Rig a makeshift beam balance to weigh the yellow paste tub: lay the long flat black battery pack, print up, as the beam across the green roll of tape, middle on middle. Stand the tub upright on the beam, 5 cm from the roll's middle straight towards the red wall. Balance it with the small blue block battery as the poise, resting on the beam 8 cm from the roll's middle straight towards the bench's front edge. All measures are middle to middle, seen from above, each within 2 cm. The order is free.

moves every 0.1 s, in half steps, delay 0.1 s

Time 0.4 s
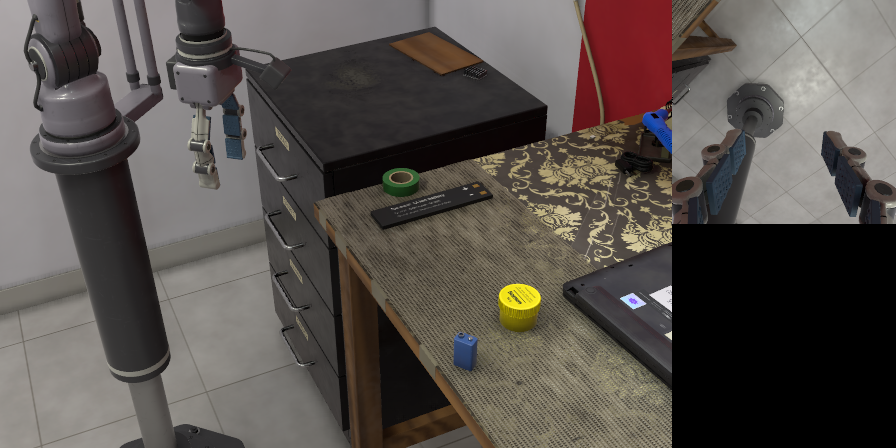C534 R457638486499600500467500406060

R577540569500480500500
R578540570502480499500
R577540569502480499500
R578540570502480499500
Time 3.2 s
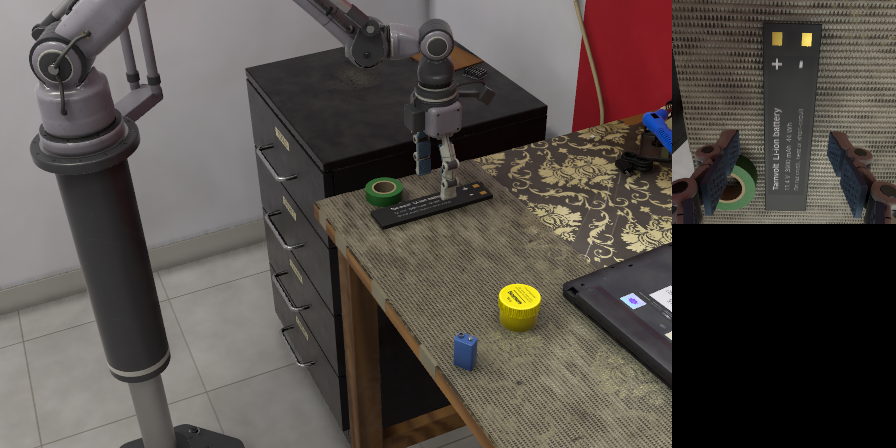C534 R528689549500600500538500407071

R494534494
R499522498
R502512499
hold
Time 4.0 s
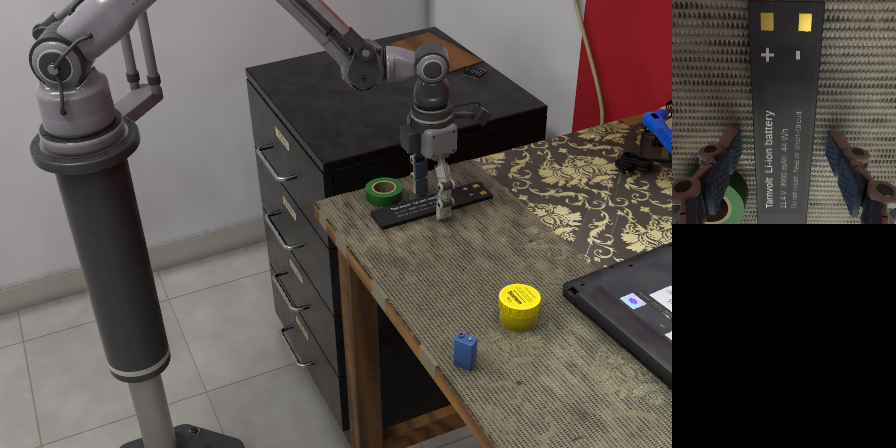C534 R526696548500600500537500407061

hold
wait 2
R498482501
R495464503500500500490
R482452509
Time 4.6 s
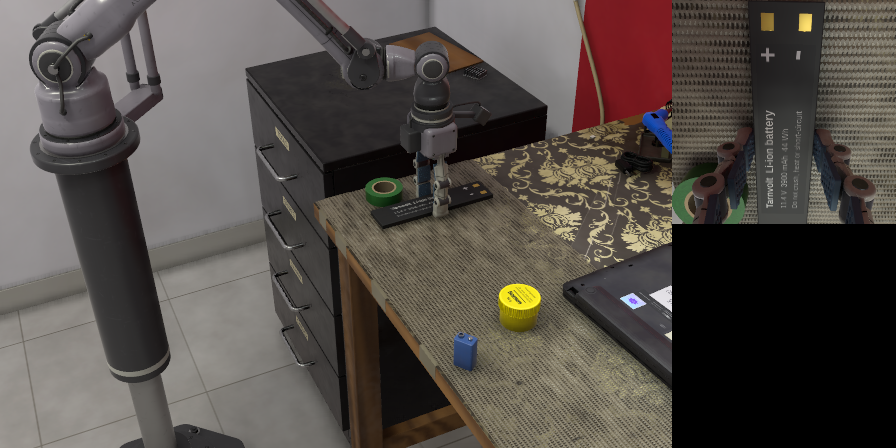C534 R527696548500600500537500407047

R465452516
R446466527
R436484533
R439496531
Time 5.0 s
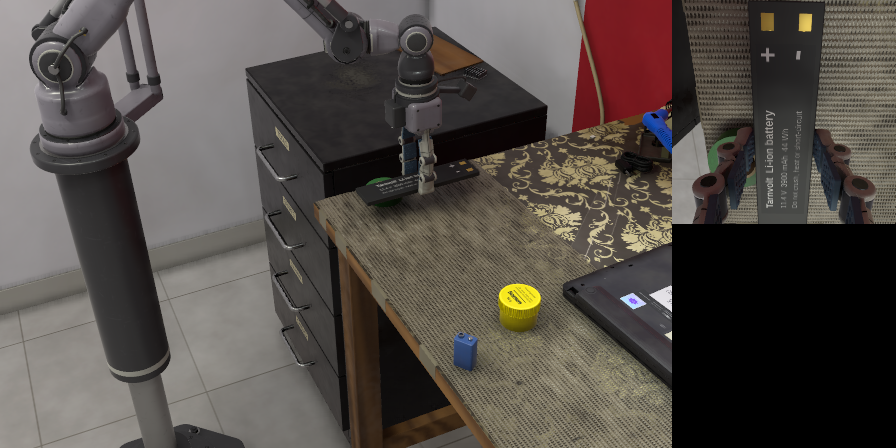C534 R519686551500600500537500407047

R449504524
R468510517
R484514508
R495510503
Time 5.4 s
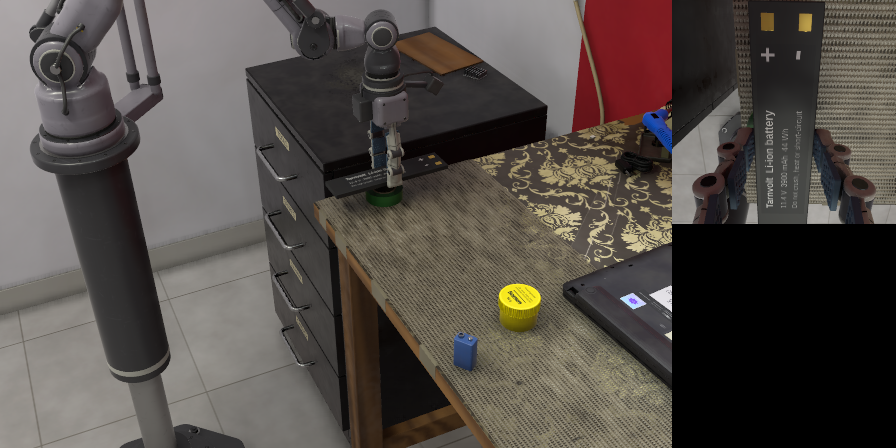C534 R509686557500600500537500407047

hold
hold
hold
R500508500
R500516500
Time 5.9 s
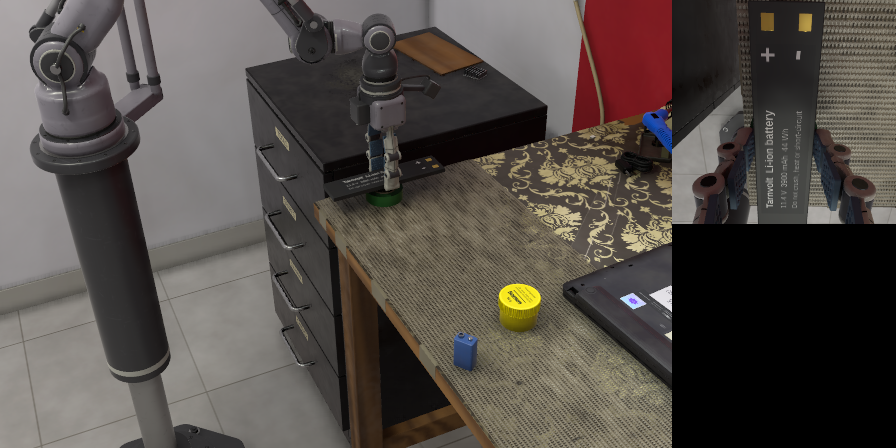C534 R508688557500600500537500407047

R500514500
R500510500
R500506500
R500502500500500500537
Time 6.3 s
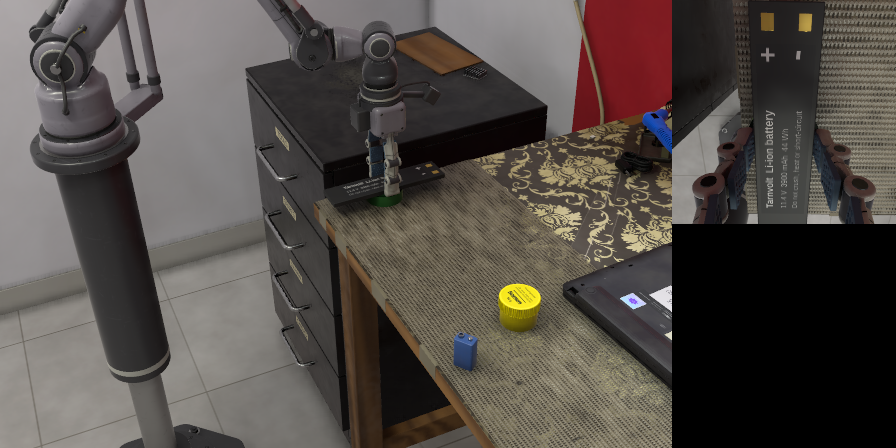C534 R508691557500600500537500407047

hold
R500500500
hold
hold
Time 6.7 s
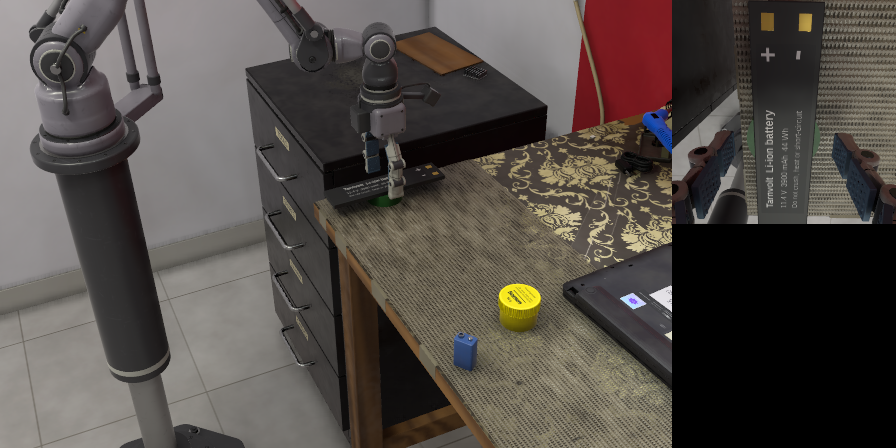C534 R508691557500600500537500407085

hold
R500514500
R497526499
R497524499
R500512500
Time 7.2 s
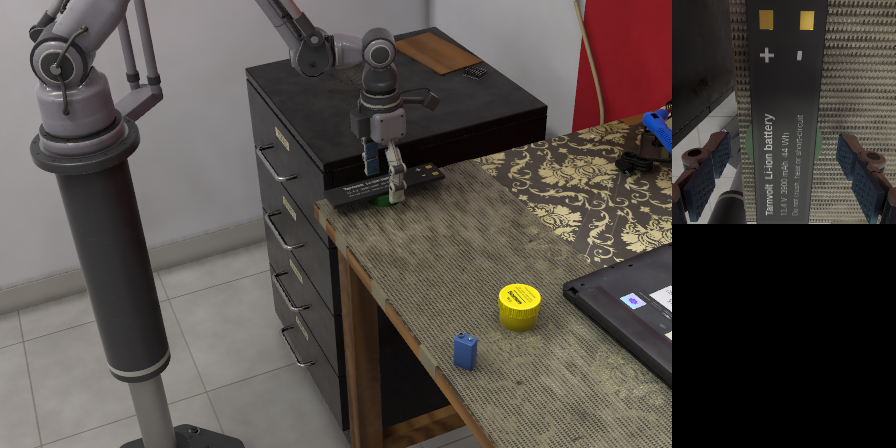C534 R508694557500600500537500407084

R500506500
hold
hold
R500500500500500500472
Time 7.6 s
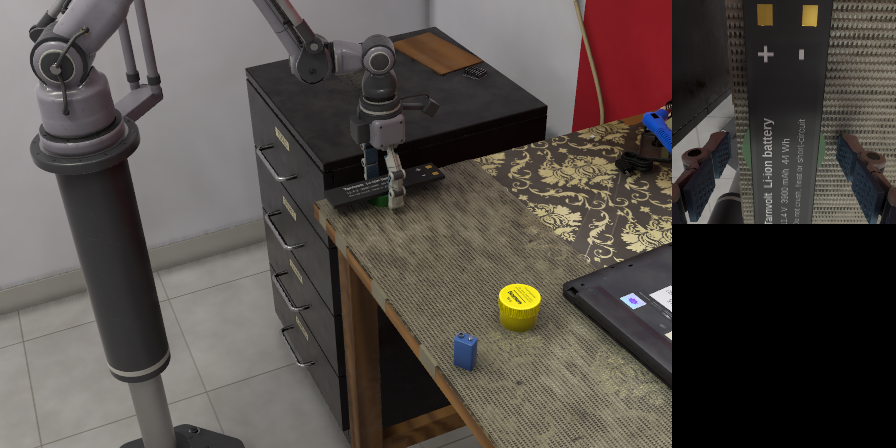C534 R507696557500600500537500407084

hold
hold
hold
hold
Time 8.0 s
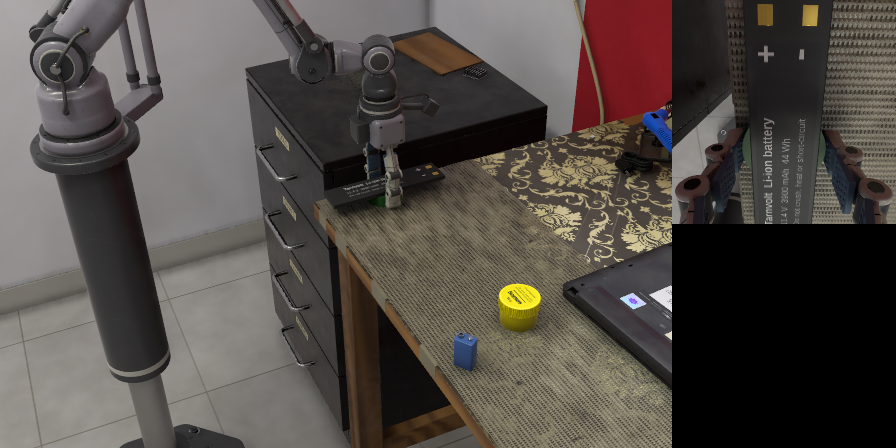C534 R507696557500600500537500407061

R500500500500500500494
hold
hold
R501494502
R501488502
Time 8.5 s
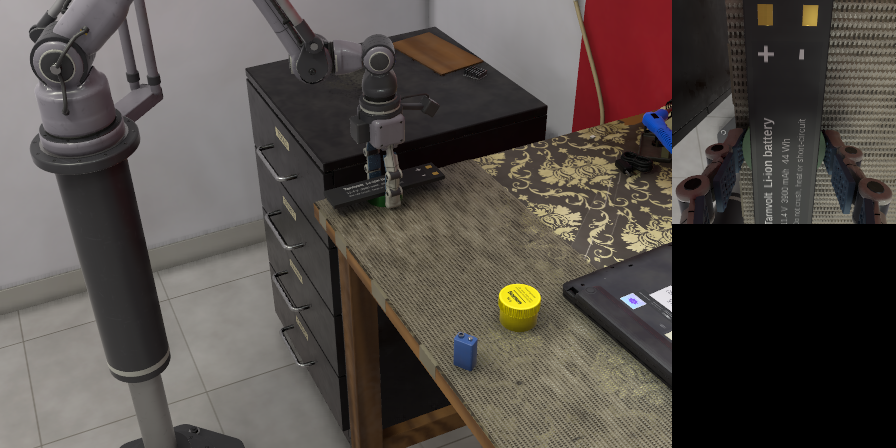C534 R507696557500600500537500407061

R507486507
R514486514
R523488523
R529494529
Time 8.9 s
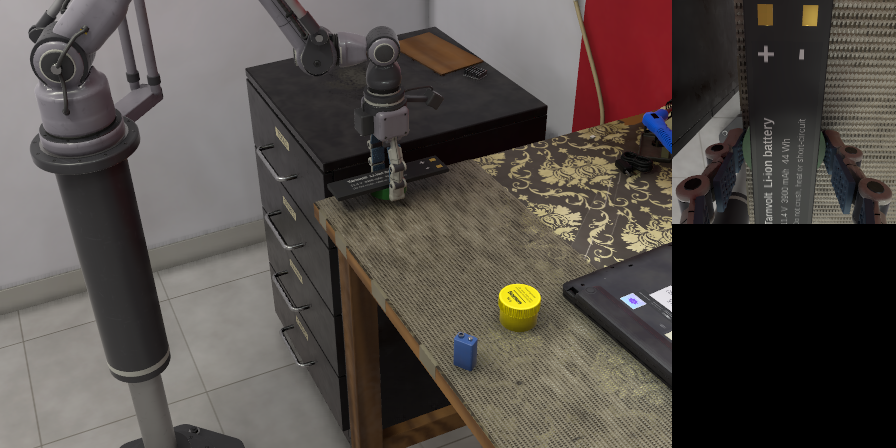C534 R510693559500600500537500407061

R528504524
R519510518
R508512509
R504510502
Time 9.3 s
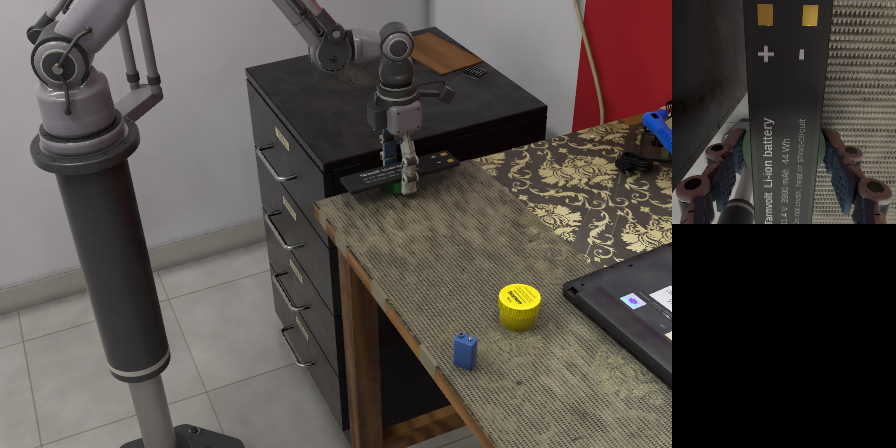C534 R515694564500600500537500407061

R502506499
R500504500500500500519
hold
hold
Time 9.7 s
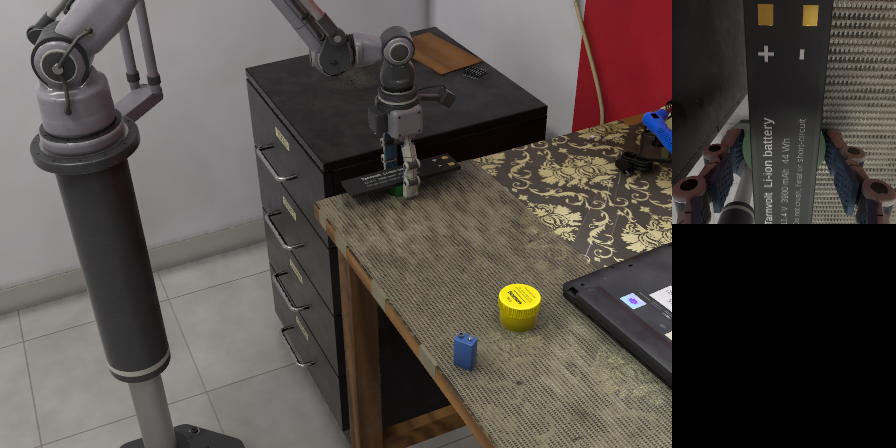C534 R515696564500600500537500407072

hold
hold
hold
R499472498
R501444494
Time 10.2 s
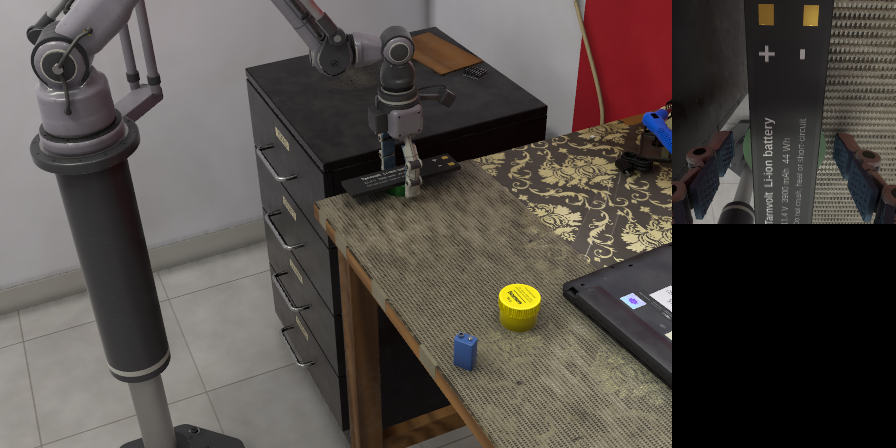C534 R515696564500600500537500407080

R507428478501500497500
R514428457501500494505
R523450430501500494500
R531476410501500494500
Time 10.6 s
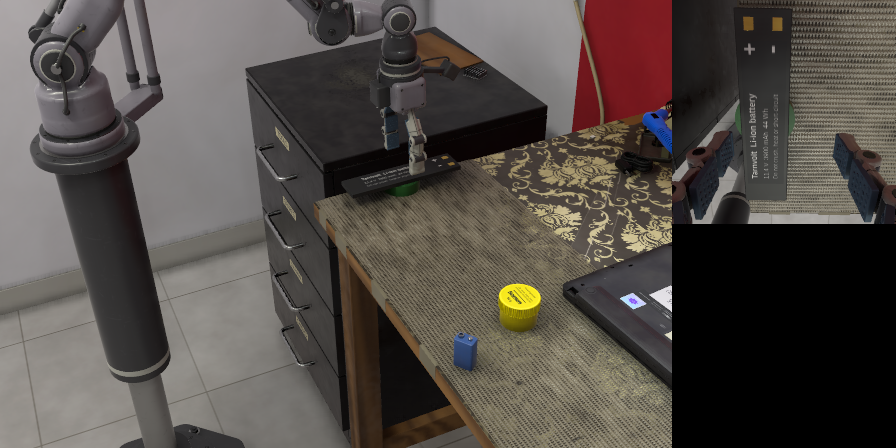C534 R517680558502600501537500407084

R534492403503500493500
R533496401503500493500
R534498400501500494500
R534498400501500494500
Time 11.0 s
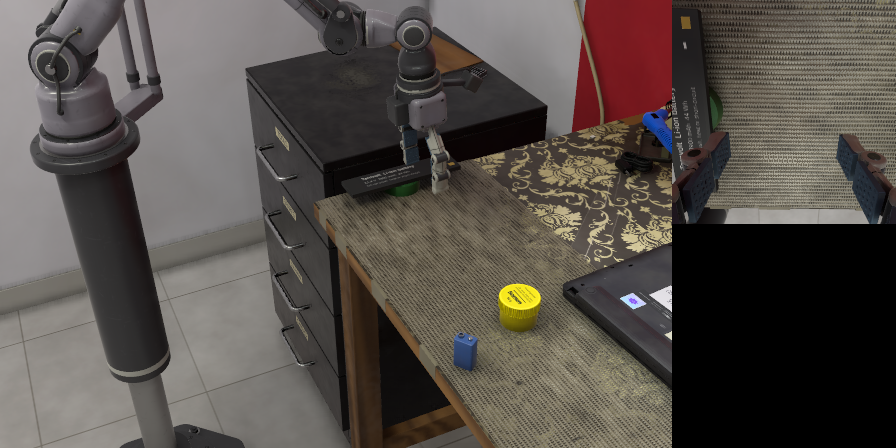C534 R524678537506600503537500407085

R534498403501502494500
R533498401501502494500
R534498403501500494500
R534496403501500494500
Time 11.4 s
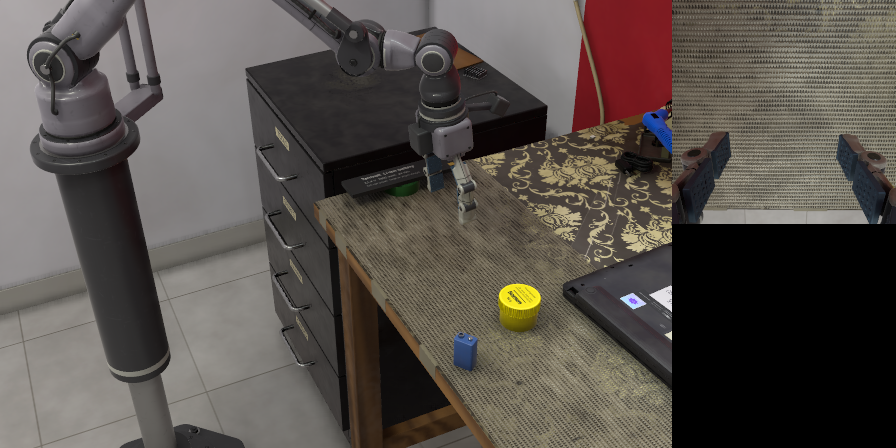C534 R531678515510599504537501407085

R534496403501500494500
R533498401501500494500
R532498404500500493500
R532498407500500493500
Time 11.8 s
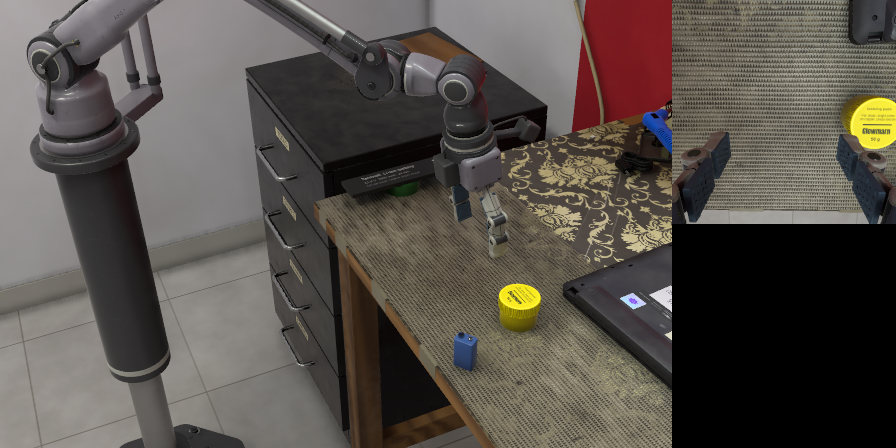C534 R539677494513599506537501407085

R529500413501500494500
R524504428503500493500
R517512450
R512518471499500496500
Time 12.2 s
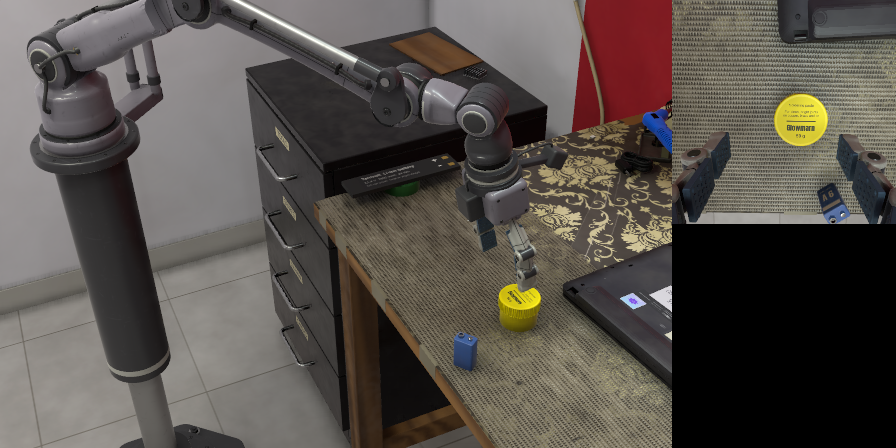C534 R544678477518598508537501407085

R506512487
hold
hold
hold
R506530506
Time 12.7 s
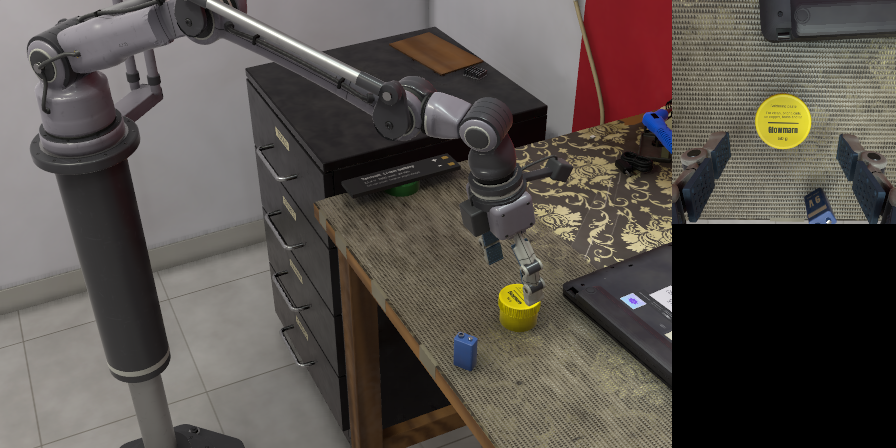C534 R545680474519598508537500407085

R512558507
R513558506
R509542503
R504526502
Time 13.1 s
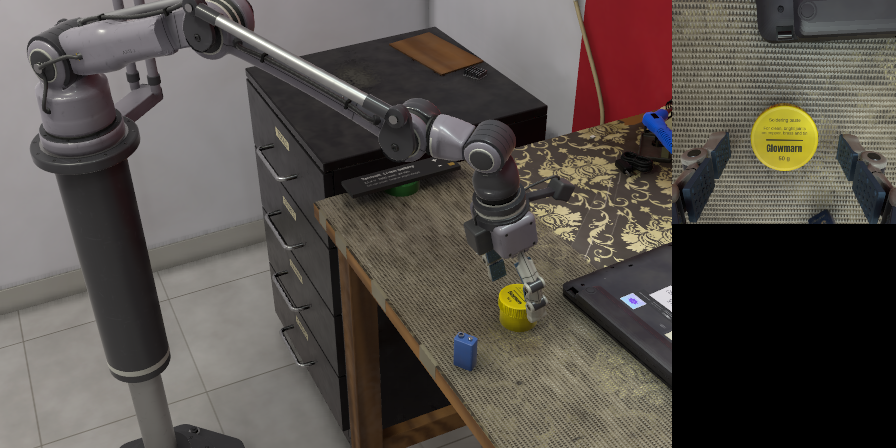C534 R547689475519598507537500407085

R503514501
hold
hold
hold
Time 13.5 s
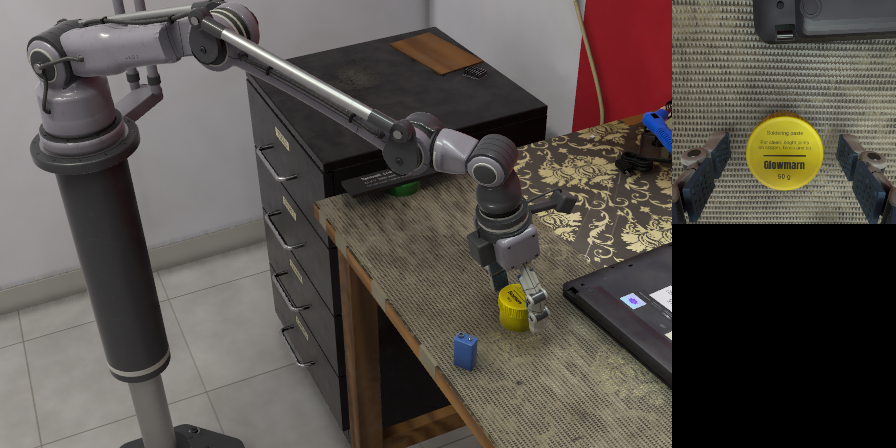C534 R548693476519598507537500407085

R500500500500500500464
hold
hold
hold
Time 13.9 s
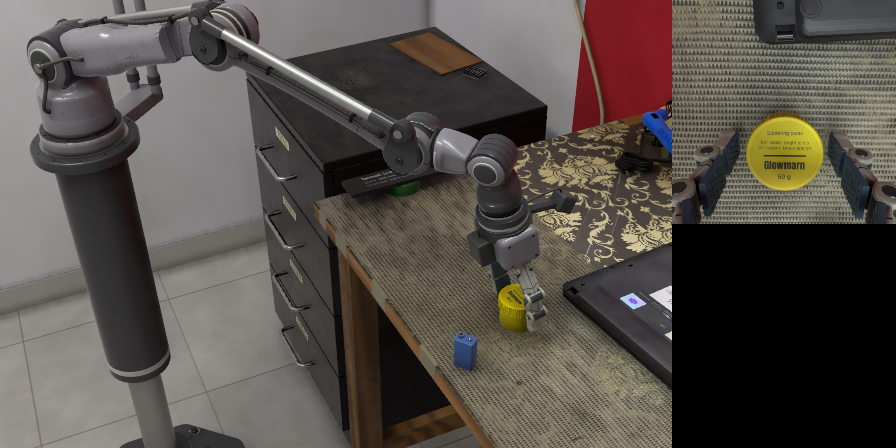C534 R548692476519598507537500407061

hold
hold
R500500500500500500494
hold
hold
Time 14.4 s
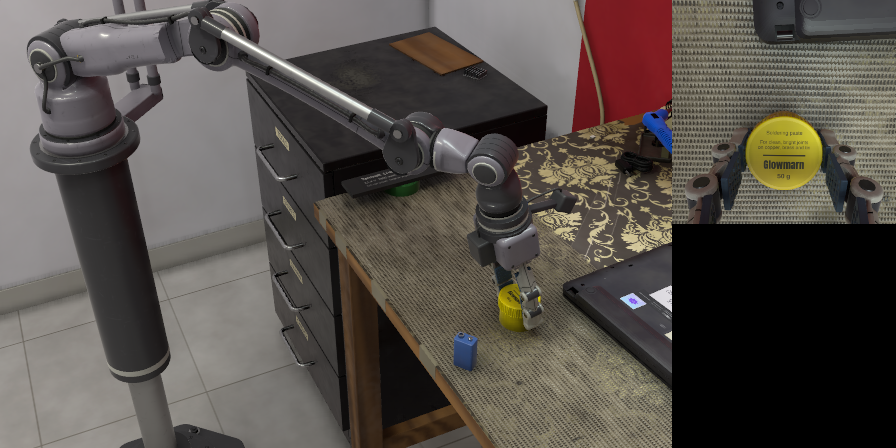C534 R548692475519598507537500407053

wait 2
R498478501
R499456506
R493444526
R487444549
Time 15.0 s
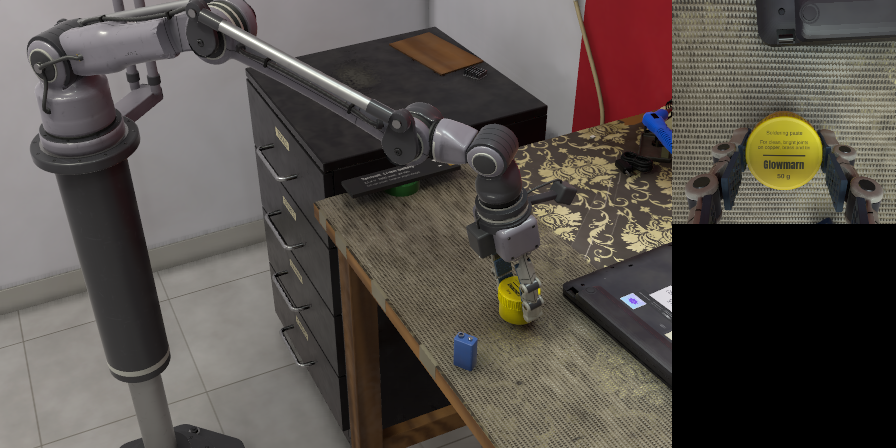C534 R548688476519598507537500407053

R482462574
R478482594
R477494602
R477498602
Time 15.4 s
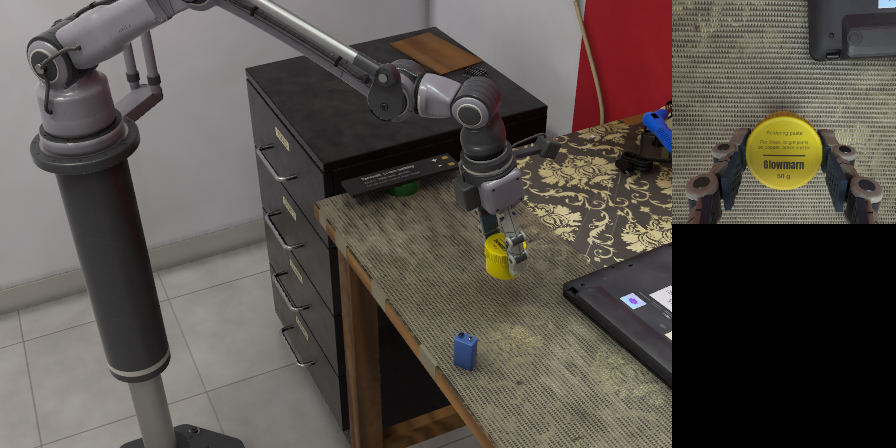C534 R544680491519598507537499407053

R477500602
R475500603503500501500
R475498603
R477498602
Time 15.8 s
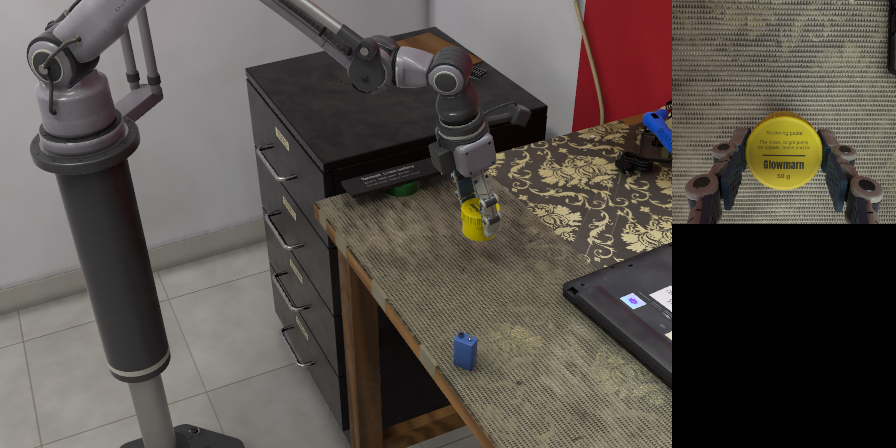C534 R540679510519598507537499407053

R477500602
R477500602
R475498603
R475498603
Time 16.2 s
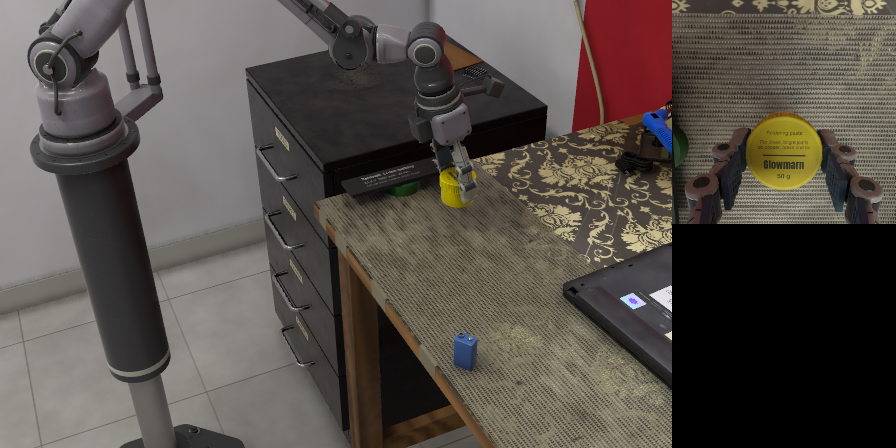C534 R534679536520598508537500407053

R477500602
R477500599
R480502585
R483506569
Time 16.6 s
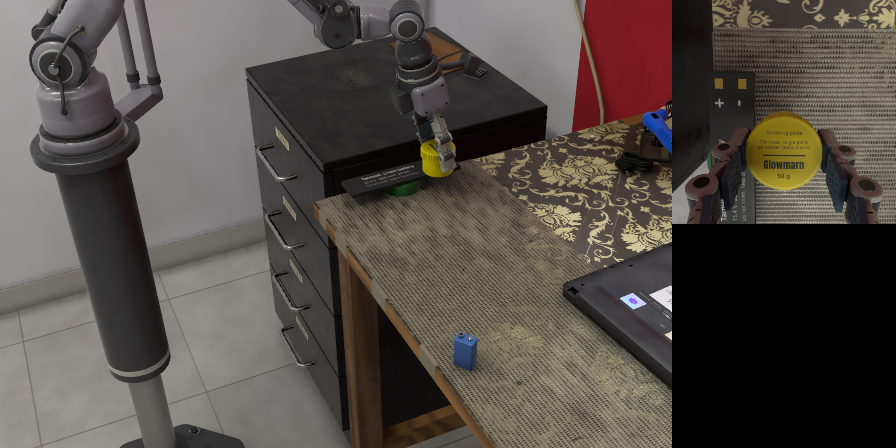C534 R529679558519598507537500407053

R489512545
R494516523
R499510510
hold
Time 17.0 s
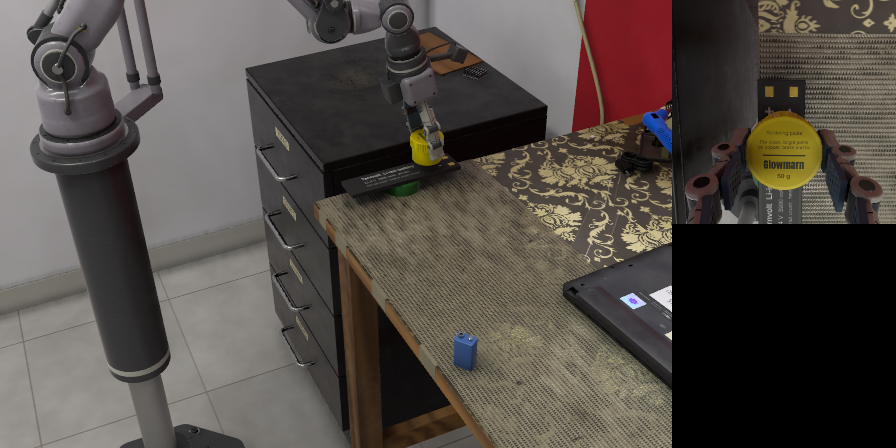C534 R526682568519598507537500407053

R500500500
hold
hold
R500508500
R502516499
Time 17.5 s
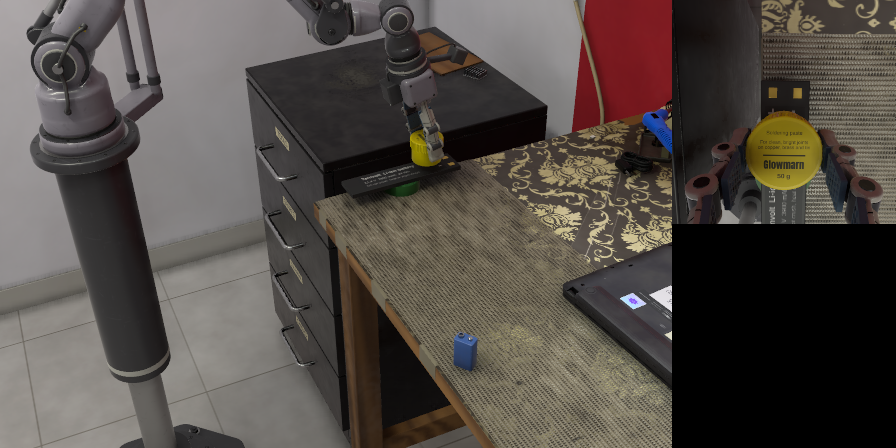C534 R526682569519598508537500407053

R502516499
R502510499
R500506500
R500504500500500500525
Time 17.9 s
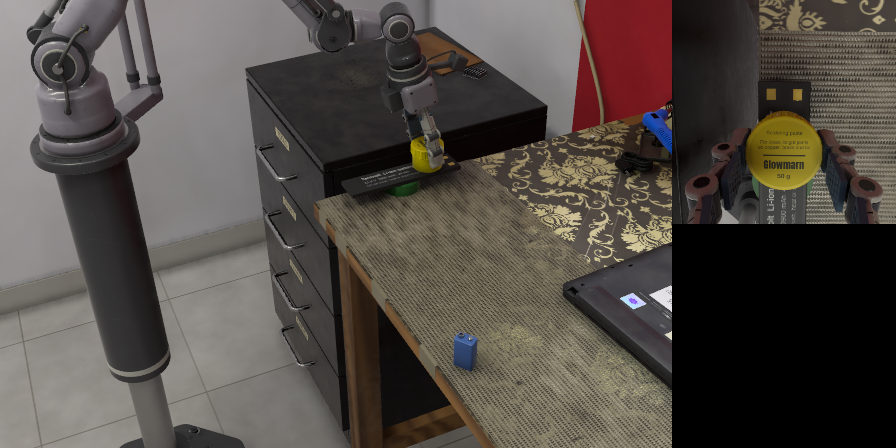C534 R526685569519598508537500407053

hold
hold
hold
hold
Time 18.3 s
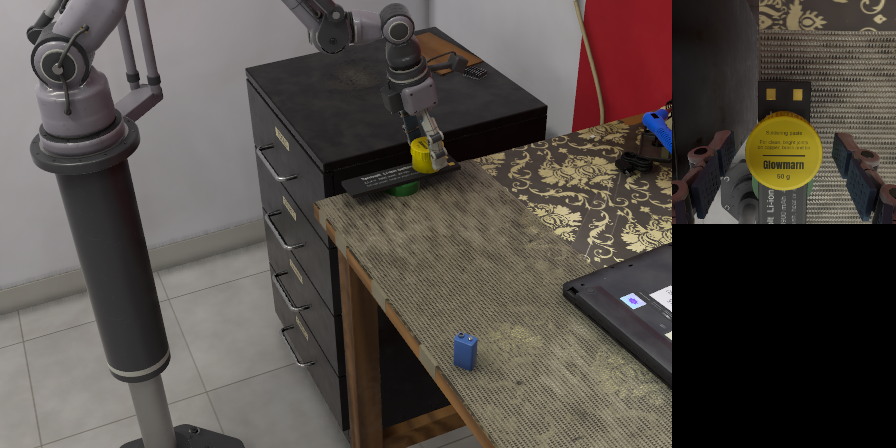C534 R526686569519598508537500407078

hold
R499472498
R499444491
R501438461498494501500
R501448430497488502477
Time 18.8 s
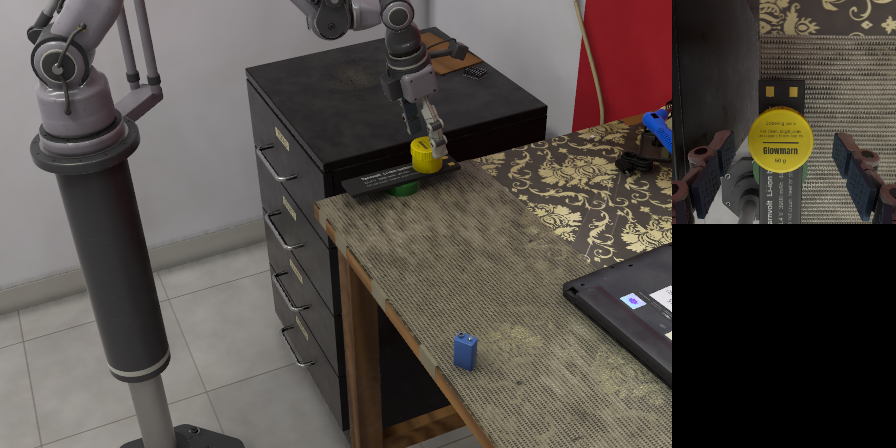C534 R526678567519598508537500407078

R500470406496486505500
R501492396496486505500
R503502392496486505500
R501502393496486505500
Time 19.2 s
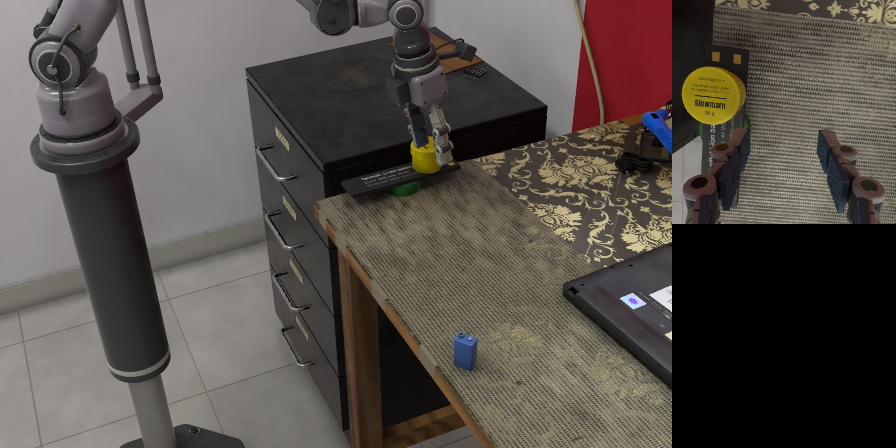C534 R527673547515599507547499412055

R502502395495486503500
R501502393495486503500
R503502392495486503500
R502502395496486505500
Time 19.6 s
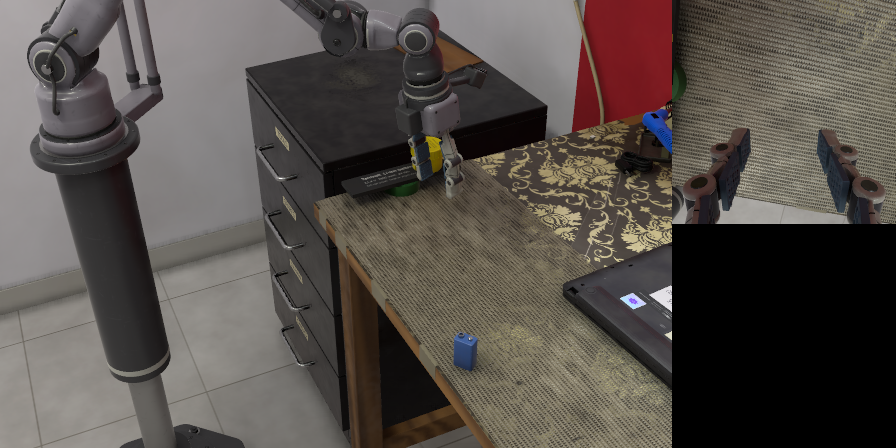C534 R527673523511599506556499417055

R501502393496486505500
R501502393495486503500
R501502393495486503500
R502502395495486503500
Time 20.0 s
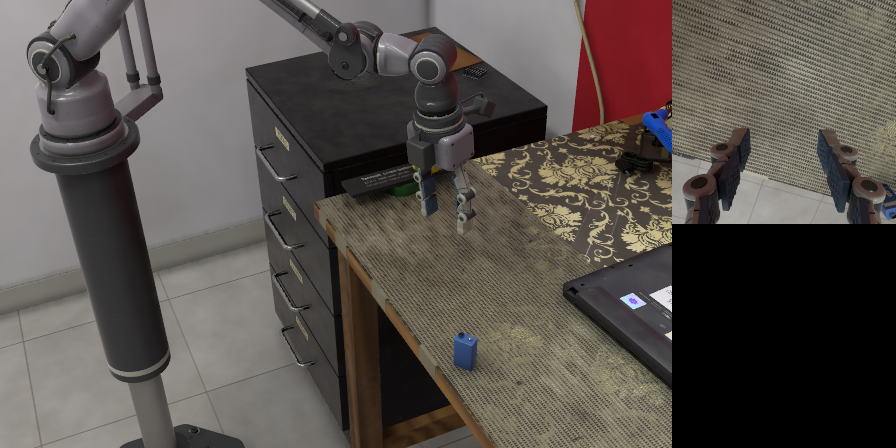C534 R527673500508600505565499424055

R502502395495486503500
R501502393496486505500
R501502393496486505500
R501502396495486503500
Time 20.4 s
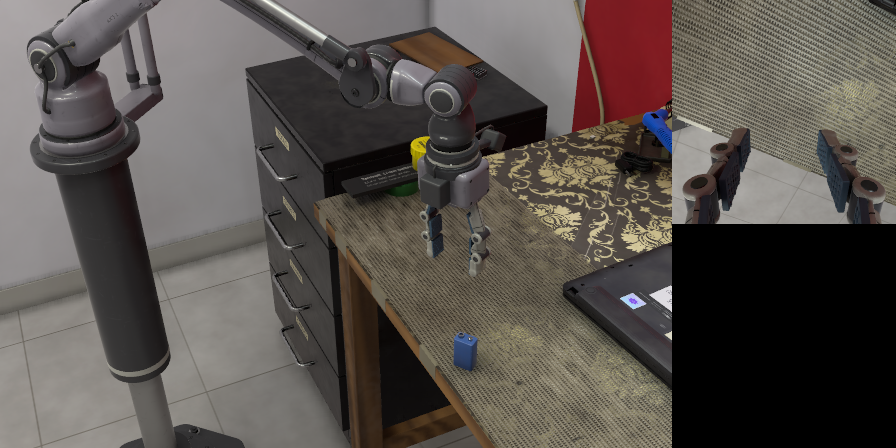C534 R527674477503600503573500432055

R501504408497486502500
R501508422497486502500
R501514447495488503500
R502518470497490502500
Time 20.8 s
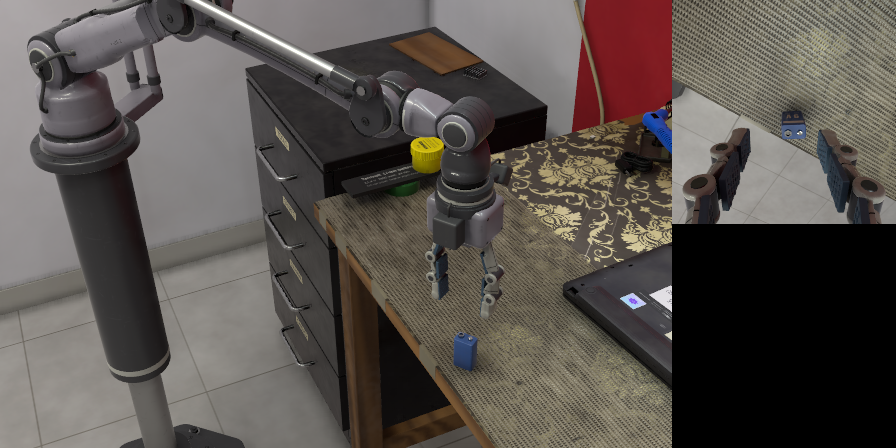C534 R528675458501600501580500440055

R501514487
hold
R500500500
hold
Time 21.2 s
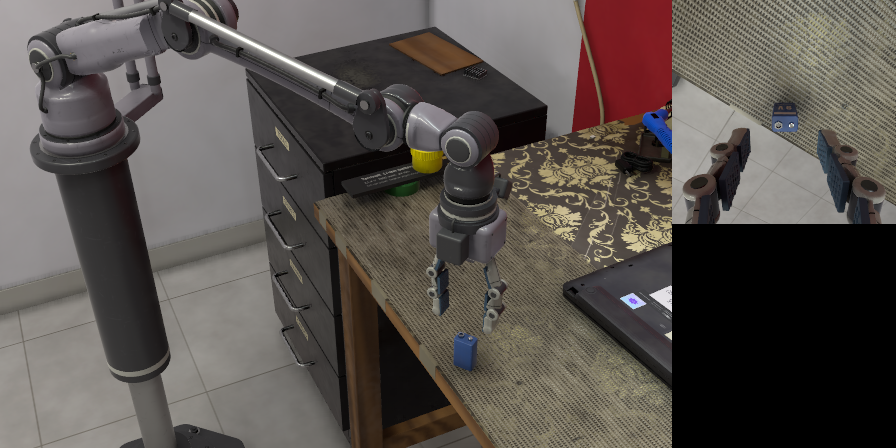C534 R528677456500600501582500443055

R500504500
R500530500
R500556500
R500556500
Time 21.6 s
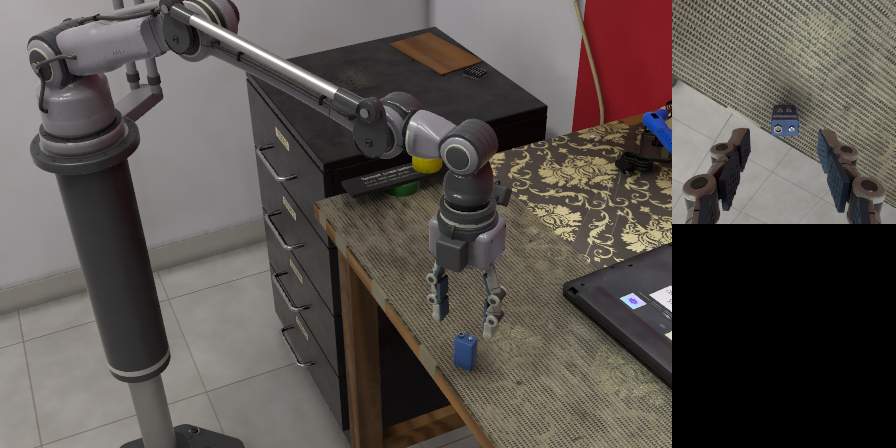C534 R527682456500600500582500443055

R500542500
R500526500
R500514500
hold
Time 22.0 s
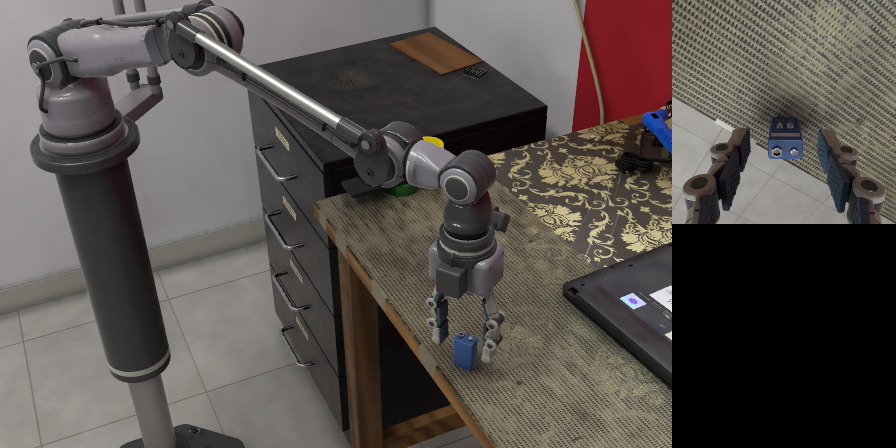C534 R527690456500600500582500443055

hold
R500500500498500501464
hold
R501500502500500500500
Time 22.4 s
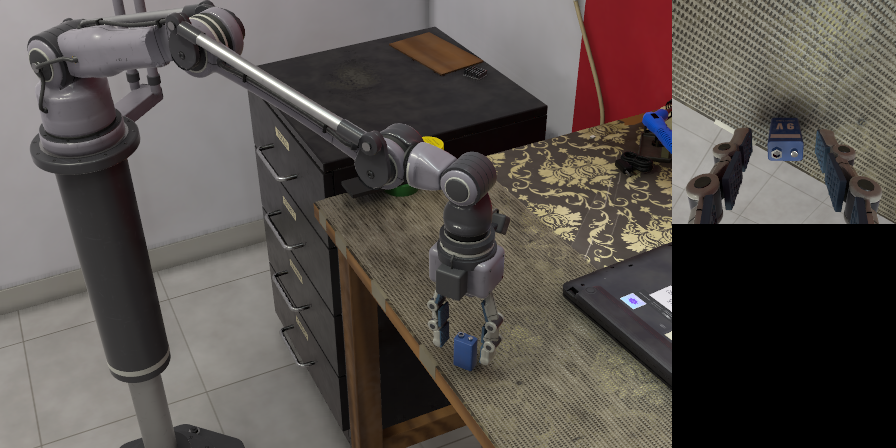C534 R527690456500600500582500443044

hold
R500500500
hold
R500500500500500500493
R500500500500500500504
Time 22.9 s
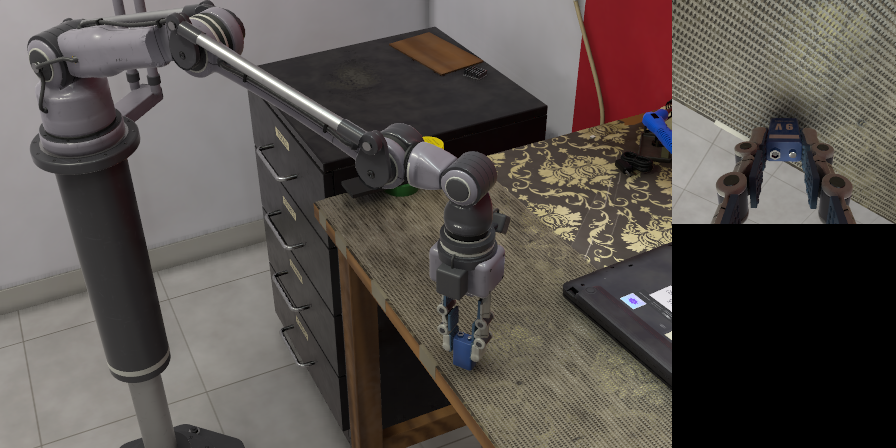C534 R528690456500600500582500443025

hold
hold
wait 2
R500478500
R499454506
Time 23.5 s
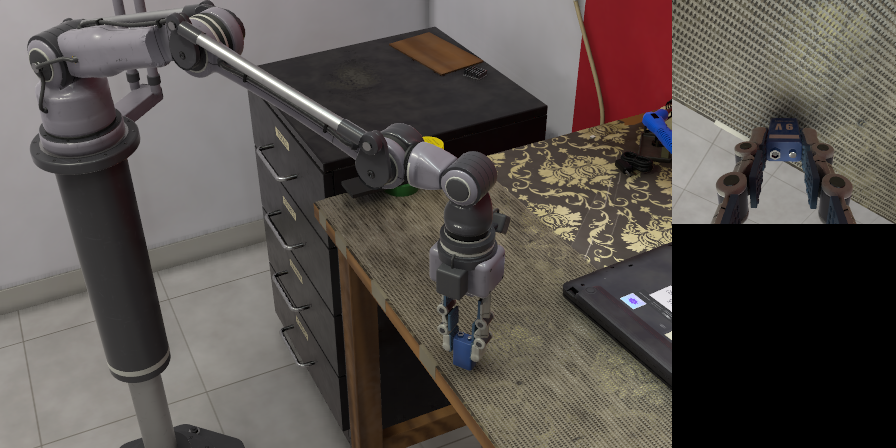C534 R528690456500600500582500443025

R492442524500506500500
R484446549500512500500
R477464573500514500500
R472484591500514500500
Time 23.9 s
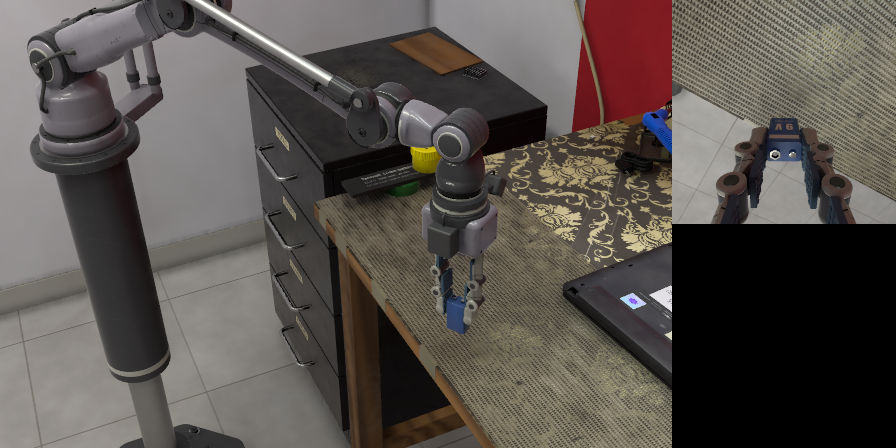C534 R525678463500600500578500438025

R470496599500514500500
R470498599503516501500
R469498598503516501500
R469500598501514502500
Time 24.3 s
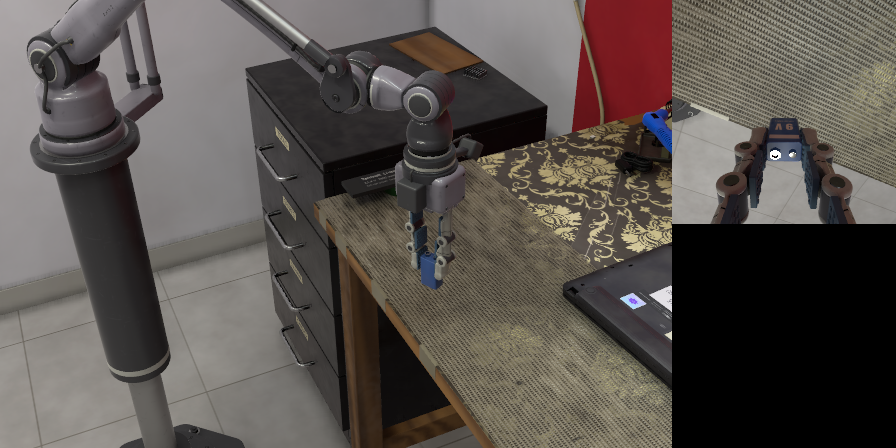C534 R519677484501600500571499429025

R470500599501514502500
R470500599501514502500
R470500599503514501500
R470500599503514501500
